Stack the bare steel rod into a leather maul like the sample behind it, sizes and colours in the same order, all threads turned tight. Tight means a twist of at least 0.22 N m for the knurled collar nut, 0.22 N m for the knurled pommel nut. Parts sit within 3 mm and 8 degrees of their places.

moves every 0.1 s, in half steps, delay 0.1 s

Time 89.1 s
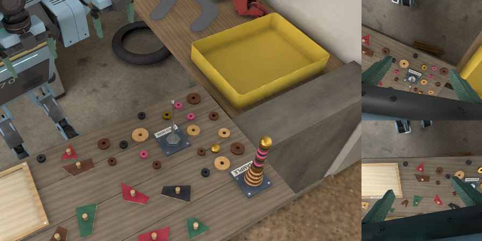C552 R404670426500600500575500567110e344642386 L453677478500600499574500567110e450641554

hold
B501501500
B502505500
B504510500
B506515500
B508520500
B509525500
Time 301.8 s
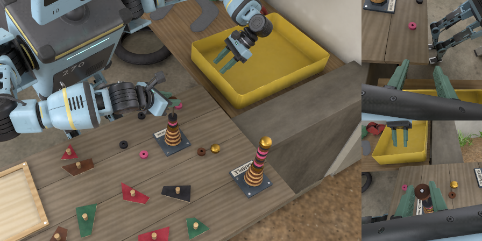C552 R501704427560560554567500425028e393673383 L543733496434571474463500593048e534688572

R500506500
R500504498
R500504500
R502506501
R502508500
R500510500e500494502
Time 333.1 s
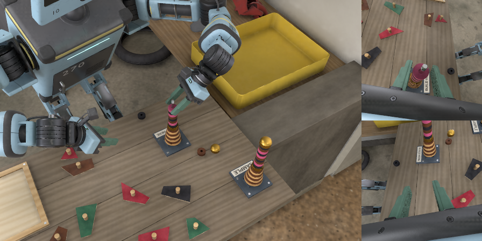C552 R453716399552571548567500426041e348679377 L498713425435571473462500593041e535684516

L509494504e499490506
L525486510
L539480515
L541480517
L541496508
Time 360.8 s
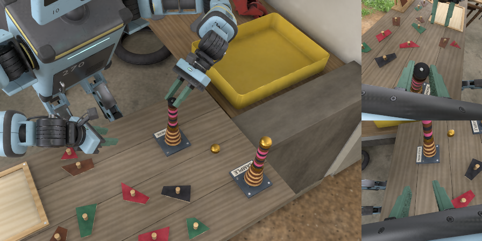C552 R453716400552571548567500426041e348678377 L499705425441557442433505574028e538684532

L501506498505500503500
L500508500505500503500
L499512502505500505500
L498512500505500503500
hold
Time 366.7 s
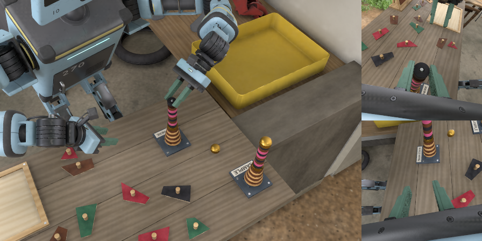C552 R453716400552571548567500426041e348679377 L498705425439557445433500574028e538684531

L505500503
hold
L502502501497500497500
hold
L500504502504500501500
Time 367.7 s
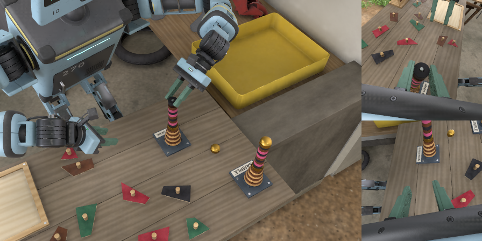C552 R453716400552571548567500426041e348678377 L499705425442560446433503574028e538682531

L500512500506500501500
L500512500
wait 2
L498506499
L495502495504500499513
hold
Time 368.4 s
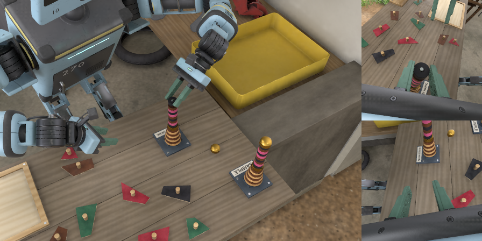C552 R453716400552571548567500426041e348678377 L499705425442561447433500574029e538682530

hold
hold
hold
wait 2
L502498501500500500505
L514490513
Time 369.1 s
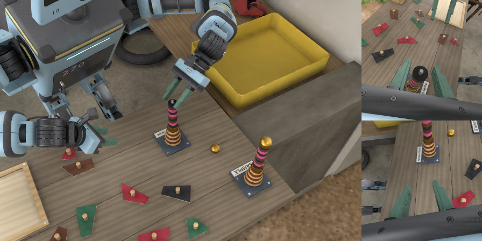C552 R453716399552571548567500426041e348678377 L498705425442562448433500574042e538681529

L527482524501500498500
L534480529503500495500
L535488524505500495500e498482519
L542512512513500486500e495478497
L551538500521500478500
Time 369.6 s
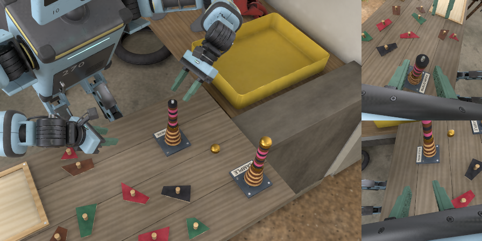C552 R453716400552571548567500426041e348678377 L507703431446568451433500574046e538678533

L561566487528500470500
L568582477531500466500
L573590472534500461500
L573592472534500461500
L571590472534500463500e467502409
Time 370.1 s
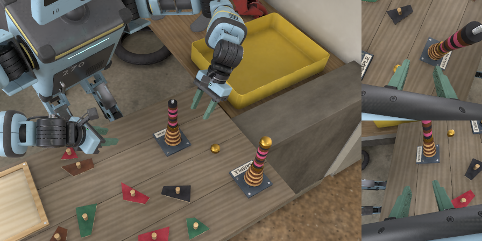C552 R453716399552571548567500426041e348678377 L525724425471592474433500574046e533677515

L569590473532500463500e461504407
L560584477528500464500e462516413
L547578482525500469500e463526427
L530560488518500479500
L516544496511500487500
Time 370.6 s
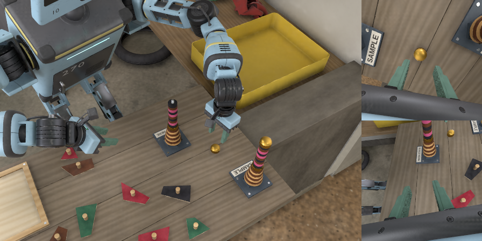C552 R453716399552571548567500426041e348678377 L539745419497600498433499574046e524681495

L506522501504500493500
L500508500
hold
hold
L493520496
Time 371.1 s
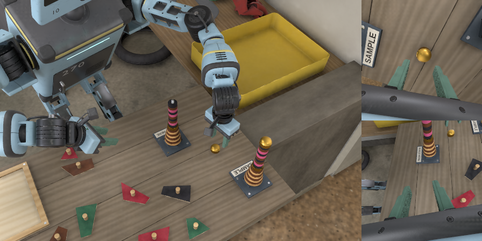C552 R453716399552571548567500426041e348678377 L540748419500600500433500574046e523683494

L485538491
L484544492
L490538492
L495530497
L500520498
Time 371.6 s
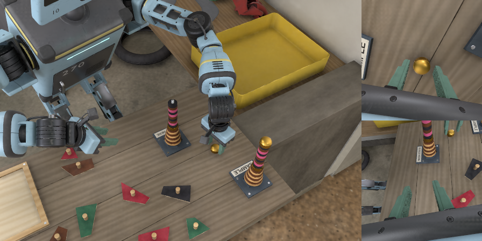C552 R453716399552571548567500426041e348678377 L537758418500600500433500574046e522688491

L500510500
L500506500
L500504500
hold
hold
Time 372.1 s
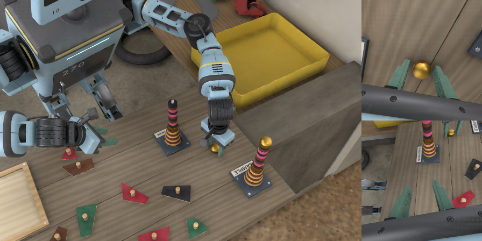C552 R453716399552571548567500426041e348678377 L537760418500600500433500574046e522689491

L500498500500500500477
hold
hold
hold
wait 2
L500480500
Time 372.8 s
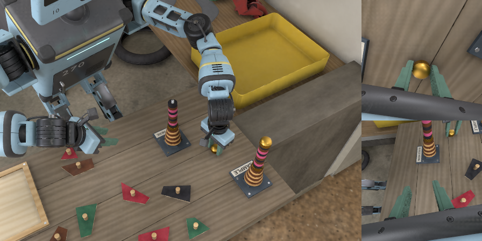C552 R453716399552571548567500426041e348678377 L537759418500600500433500574033e522689491

L499456502
L493436504e503458512
L482428511e502450518
L468416520e506442525
L455408528e507438537
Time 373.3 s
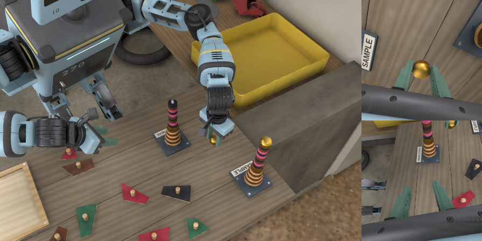C552 R453716399552571548567500426041e348678377 L533743420500600500433500574033e523678496

L450404531e503436538
L447406534
L447404534
L446406532
L446408530e486446526
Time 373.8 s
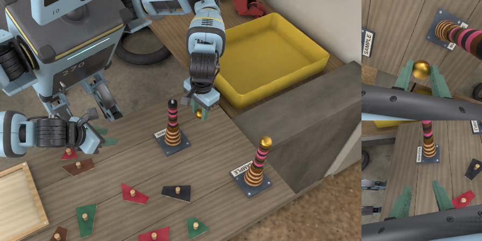C552 R453716399552571548567500426041e348678377 L519717429500600500433500575033e523663505

L444412524
L448428513500498500500
L453450501
L463472491
L476486485
